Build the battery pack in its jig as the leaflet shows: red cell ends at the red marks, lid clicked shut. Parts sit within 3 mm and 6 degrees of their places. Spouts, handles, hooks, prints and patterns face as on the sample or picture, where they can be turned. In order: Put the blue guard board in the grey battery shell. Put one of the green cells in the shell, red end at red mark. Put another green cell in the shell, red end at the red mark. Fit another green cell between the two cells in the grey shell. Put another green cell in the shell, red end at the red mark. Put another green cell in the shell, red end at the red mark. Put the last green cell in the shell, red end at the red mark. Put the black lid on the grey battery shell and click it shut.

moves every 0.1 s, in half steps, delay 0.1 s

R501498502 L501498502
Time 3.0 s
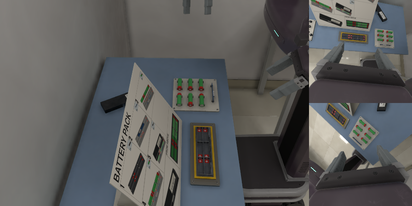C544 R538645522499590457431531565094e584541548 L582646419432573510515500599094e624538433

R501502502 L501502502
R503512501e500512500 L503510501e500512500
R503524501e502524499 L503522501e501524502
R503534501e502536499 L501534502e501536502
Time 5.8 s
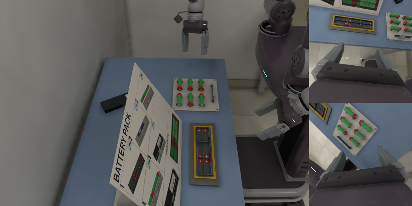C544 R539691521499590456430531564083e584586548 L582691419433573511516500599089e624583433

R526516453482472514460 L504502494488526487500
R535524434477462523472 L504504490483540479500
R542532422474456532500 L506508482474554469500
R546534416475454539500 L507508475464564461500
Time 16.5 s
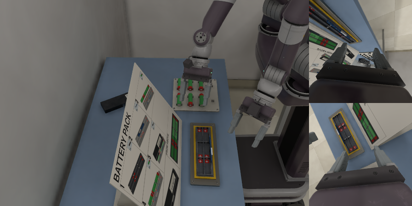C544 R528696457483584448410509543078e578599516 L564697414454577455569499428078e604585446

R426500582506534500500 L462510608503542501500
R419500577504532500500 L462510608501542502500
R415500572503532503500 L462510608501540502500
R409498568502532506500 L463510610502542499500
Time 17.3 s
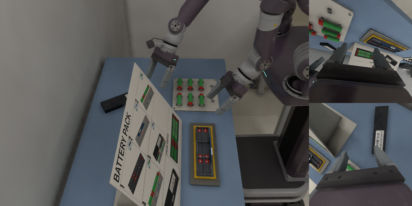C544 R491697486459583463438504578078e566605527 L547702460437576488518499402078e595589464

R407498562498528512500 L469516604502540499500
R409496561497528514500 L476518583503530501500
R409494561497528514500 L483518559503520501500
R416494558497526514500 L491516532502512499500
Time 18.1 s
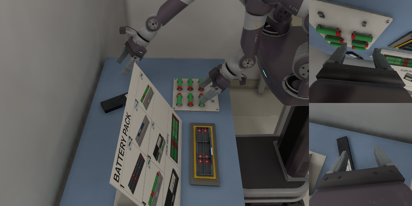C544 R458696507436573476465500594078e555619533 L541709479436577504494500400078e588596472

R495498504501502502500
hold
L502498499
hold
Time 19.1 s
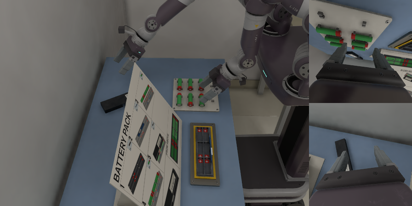C544 R458696507436573477466500594078e554619533 L541708479436577504494500400078e588596472

hold
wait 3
L499510503
L495520504499498503500
L495524504
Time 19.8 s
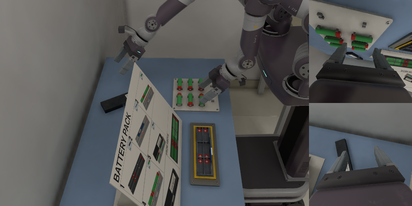C544 R458696507436573477466500594078e554619533 L540712479435576503494500400078e586598474

L498522501500500500500
L502516499
L502508499500500500478
hold
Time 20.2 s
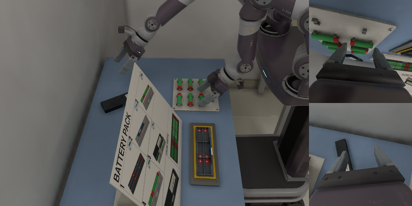C544 R458696507436573477466500594078e554619533 L540715479436577504494500400073e583602475

L501500502
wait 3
L502496499
L502482499
L500466496
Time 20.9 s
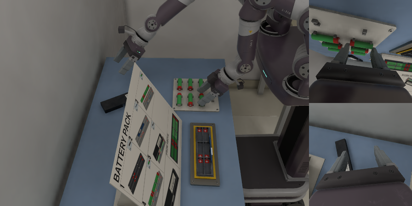C544 R458696507436573477466500594078e554619533 L540714479436577504494500400064e584600474

L499452472503500501500
L496448443507498501500
L494462416511492500500
L491478400511488500500
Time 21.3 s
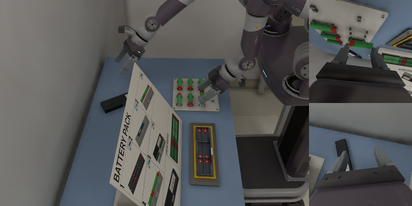C544 R458696507436573477466500594078e554619533 L539704469435576506496505400064e590592462

L489490394509486501500
L489496394510486503500
L489496394508488503500
L490496392506490504500
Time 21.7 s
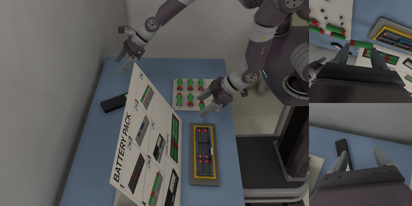C544 R458696507436573477466500594078e554619533 L537703445434575506504512401064e590592445

R503498501 L489496394502494504500
L488496392500498504500
L487496391495502504500
L489496394493506503500
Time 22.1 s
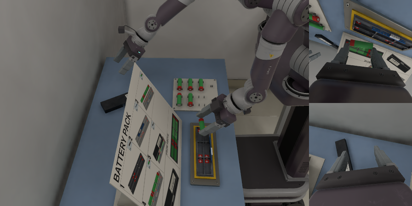C544 R458696507436573477466500594078e554619533 L534702422432573506505513401064e591594430

L488502397490512502500
L489510405489516500500
L493520430491514499500
L497528456495508498500
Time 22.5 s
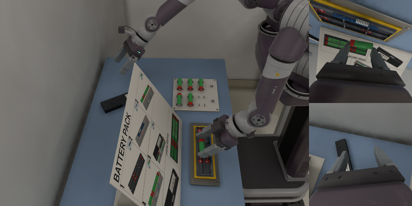C544 R458696507436573477466500594078e554619533 L533705402433574508495506400064e591598417

L499526481
L500518496
L501508502
hold
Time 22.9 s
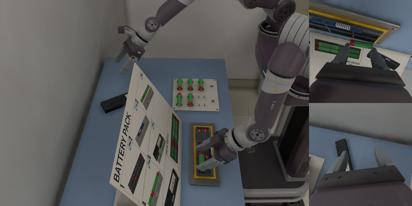C544 R458696507436573477466500594078e554619533 L532709399433574508494505400064e589602413

L502498504498500501500
hold
hold
hold
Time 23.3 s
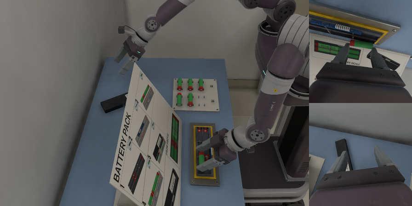C544 R458696507436573477466500594078e554619533 L532709399433574508494505400064e589602414

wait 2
L500498500
L498502496499498498500
L498506494
L498506496497498499500
L500504500
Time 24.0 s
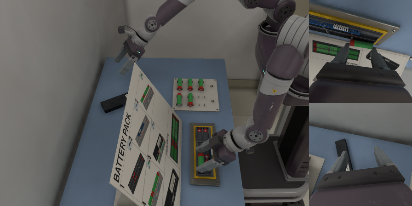C544 R458696507436573477466500594078e554619533 L532711398434575507495504400064e588603413

L502502499
L503500497
L503502497498500501500
L502504499494500500500
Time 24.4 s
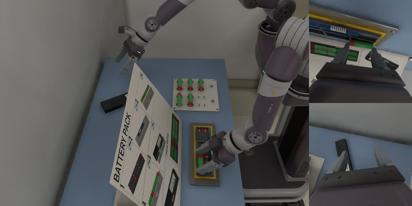C544 R458696507436573477466500594078e554619533 L532712398434575506495504400064e588604413

L503508501492500501500
L503508501
L503512501497500499500
L503516501
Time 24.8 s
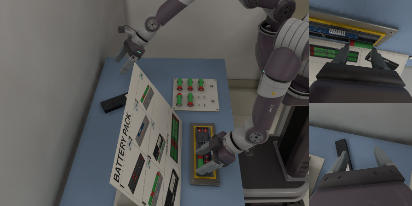C544 R458696507436573477466500594078e554619533 L532713398433574503495500400064e587605413

L503518501497498497500
hold
hold
L501512502501500497500
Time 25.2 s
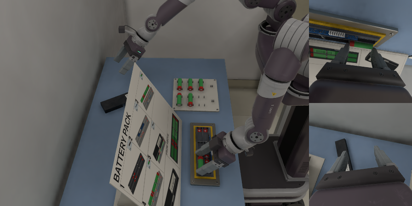C544 R458696507436573477466500594078e554620533 L532713398433574502495498400064e587605414

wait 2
L501506502499500498510
L501500502499500498507
L501498502
L503492501500500500500
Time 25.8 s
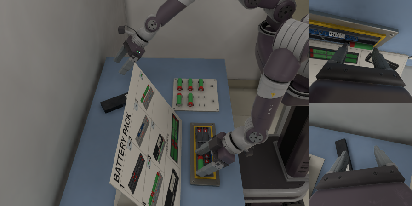C544 R458696507436573477466500594078e554619533 L531714398434575502495498400071e587605414

L503484503500502500500
L502478504500506500500
L499482503500514500500
L501490502500520500471
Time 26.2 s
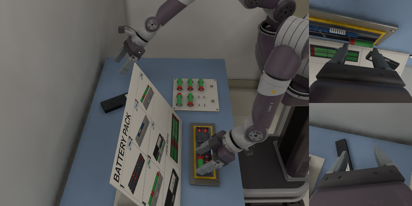C544 R458696507436573477466500594078e554619533 L531711398434575504492498400071e588603414

L502496504500524500500
L502500504500524500500
L503508503501516502500
L503514503
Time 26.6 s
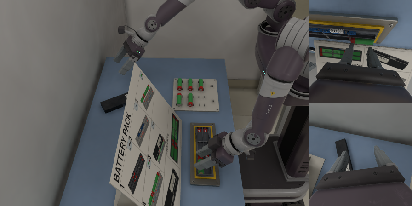C544 R458696507436573477466500594078e554619533 L531711398436575515476498403042e588604410

L501516502
L502520504
hold
hold
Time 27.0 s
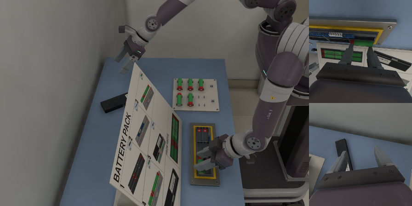C544 R458695507436573477466500594078e554619533 L532713398435574516474498403042e587606409

hold
hold
L502490504
L502466510500496496534
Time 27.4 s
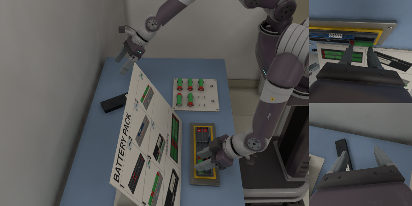C544 R458696507436573477466500594078e554620533 L532711399435575516474498403042e588605410

L498452538502490499500
L496454573504484500500
L494472596506482500500
L493488604506486498500
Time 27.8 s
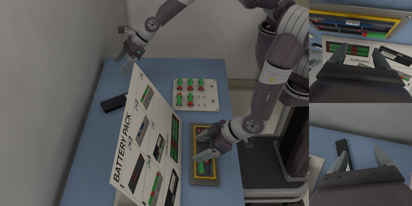C544 R458696507436573477466500594078e554619534 L530704412434574512484501401076e589597422

L495498608503490497500
L497502607500494496500
L497500607
L495500608499500498500
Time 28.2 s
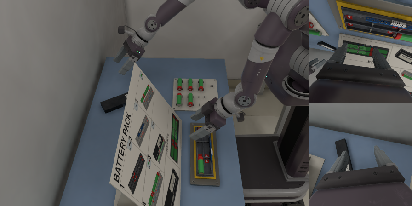C544 R458696507436573477466500594078e554619533 L528704435436576509490503401076e587594438

L490500608497500499500
L488500609496502500500
L485498610496502502500
L481498607
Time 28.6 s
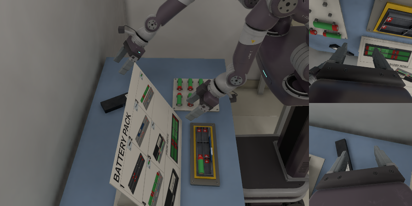C544 R458696507436573477466500594078e554619533 L525705461436577506490500400076e586595454

L474500604500498504500
L465502594500496506500
L467510576502494506500
L475516554503494503500
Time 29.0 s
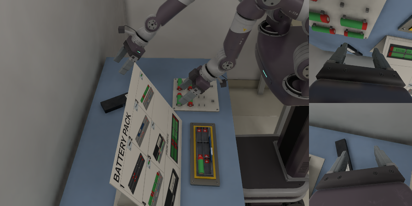C544 R458696507436573477466500594078e554619533 L519706478434575504493500400076e583598468

L487518525
L496514506
L500508500
hold
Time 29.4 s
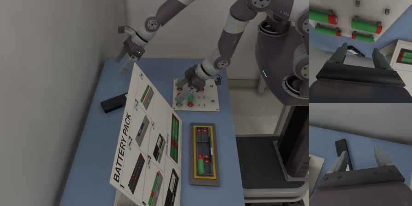C544 R458696507436573477466500594078e554619533 L517709481434575504495501400076e580601471

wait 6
L502498499
hold
hold
L500508500499500503500
L500516500
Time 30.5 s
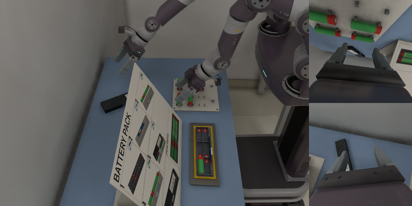C544 R458696507436573477466500594078e554619533 L517710481433574504495501400076e579602471

L502520499499502503500
L502518499
L502512499
L503506501501500502480
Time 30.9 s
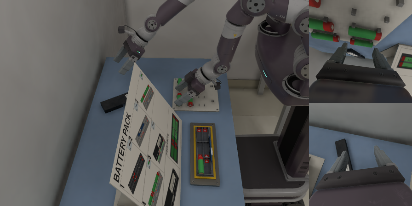C544 R458696507436573477466500594078e554619533 L517714481432574504494500400076e577605471

L503502501
L502500499500500500500
L502500499
hold
hold
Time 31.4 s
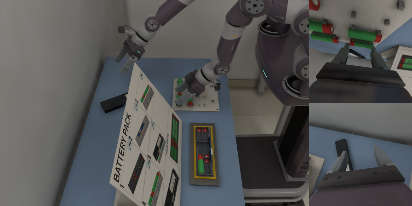C544 R458696507436573477466500594078e554619533 L517714481432573504494500400064e577606472

L502498499
L502486499
L503468497
L509452479
L517446456
L525460429502498499500
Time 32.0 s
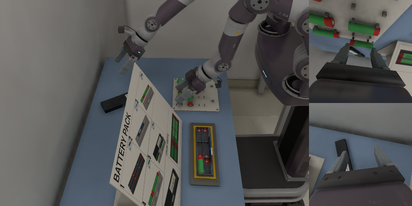C544 R458696507436573477466500594078e554619533 L518707478432573505494500400064e582599467

L529478412
L532490405502498499500
L534496404
L534500404502498499500
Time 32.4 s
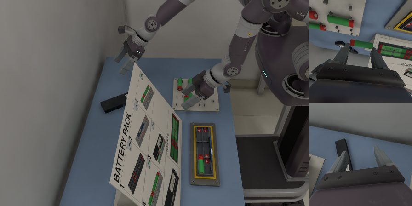C544 R458696507436573477466500594078e554619533 L525703459433574505494502400064e587595454

L533500406
L532506409502498499500
L527514419502498499500
L519522442
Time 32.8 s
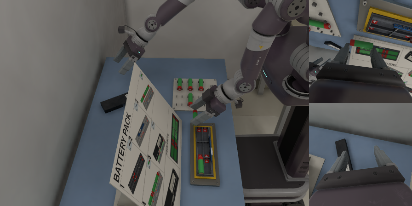C544 R458696507436573477466500594078e554619533 L531704439433574506494503400064e589595440

L512528465
L507524486
L503516497
L503508501
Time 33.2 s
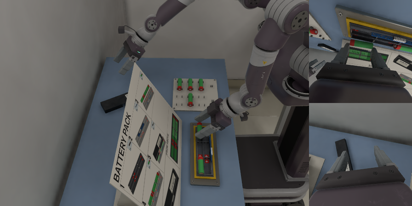C544 R458696507436573477466500594078e554619533 L534710433433574506495503400064e586600435

hold
hold
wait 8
L503496503
L504494505503502501500
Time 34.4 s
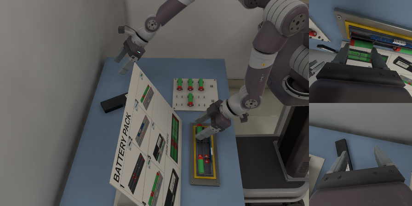C544 R458696507436573477466500594078e554619533 L534711433433574506495503400064e586600435

L504496505504504500500
L503502501
L502504499
L502502495
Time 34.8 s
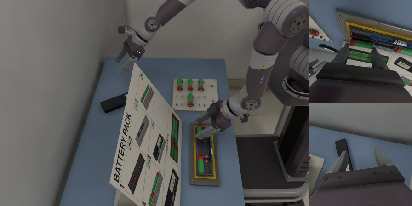C544 R458696507436573477466500594078e554619533 L534711433433574508493505400064e586600434

L502502495498500501500
L502504499494500500500
L503508501492500501500
L503508501
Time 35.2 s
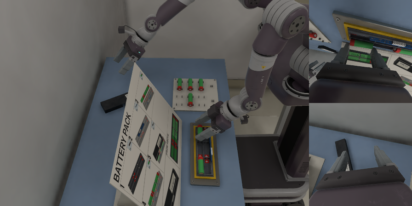C544 R458696507436573477466500594078e554619533 L534712432433574506493502400064e585601434

L503510501498500501500
L503512501497500499500
L503514501
L503518501
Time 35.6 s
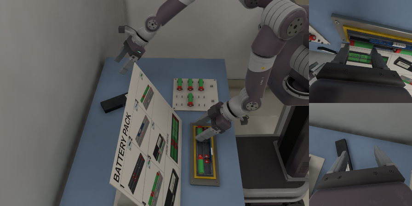C544 R458696507436573477466500594078e554619533 L534713433432573505493500400064e584603435

L503518501499500498500
hold
hold
L503506501500500496510
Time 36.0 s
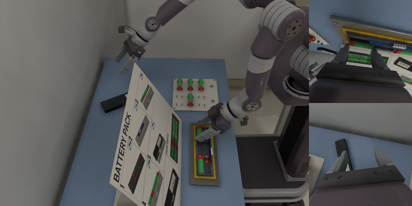C544 R458696507436573477466500594078e554619533 L534714433432573504493500400064e584603434

L503500501500500496507
hold
L501492502
L503482503500502500500
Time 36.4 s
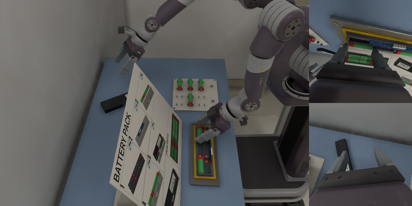C544 R458696507436573477466500594078e554619533 L534714433433574505493500400071e584603435

L503474503500506500500
L503478503500514500500
L502488504500520500471
L501496502500524500500
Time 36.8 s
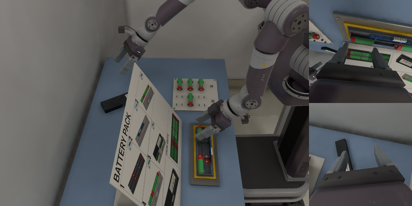C544 R458696507436573477466500594078e554619533 L534710433434574511484500401069e586599434

L502502504501524502500
L502508504501516502500
L501514502
L503516501
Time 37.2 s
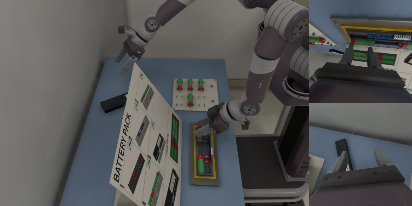C544 R458696507436573477466500594078e554619533 L534712433435574519472500404042e585601430

L503516501
L505514502
hold
hold
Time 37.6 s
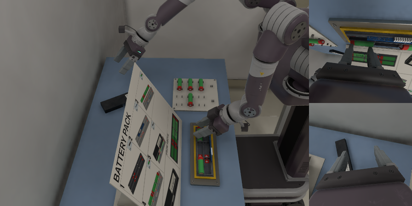C544 R458696507436573477466500594078e554619533 L534712433434573519472500404042e584603429

L503490503
L501468508498498496535
L495452535497492499500
L497458566498488496500
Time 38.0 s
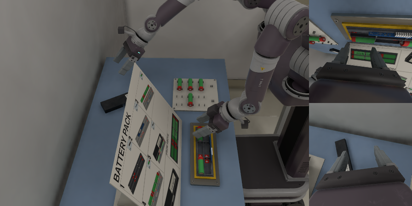C544 R458696507436573477466500594078e554619533 L533707436434574517475500403077e587597434

L494474591498486496500
L492490601497488497500
L491498603497490497500
L491498603499492498500
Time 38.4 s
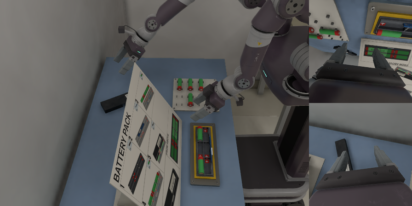C544 R458696507436573477466500594078e554619533 L531704457435576509484498401077e589594453

L492500601502490499500
L492504596502488499500
L493510578502490499500
L494516554502492499500
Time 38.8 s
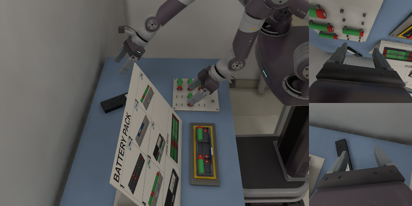C544 R458696507436573477466500594078e554619533 L529705477436576504492499400077e588596467

L498518527
L501514508
L502508499
hold
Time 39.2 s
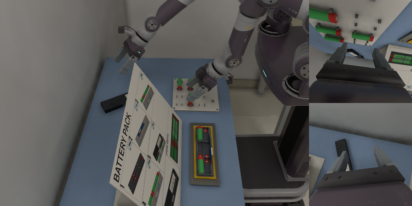C544 R458696507436573477466500594078e554619533 L529709480436577504494500400077e586598470

hold
hold
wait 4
L502508499501500502500
L500516500502500504500
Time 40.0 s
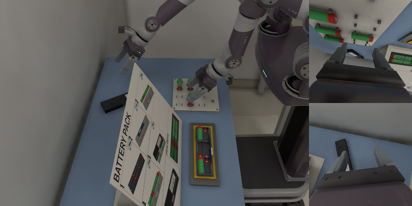C544 R458696507436573477466500594078e554619533 L528710480435576504494500400077e585599470

L500520500
L503520501
L503512501
L502508499500500500478
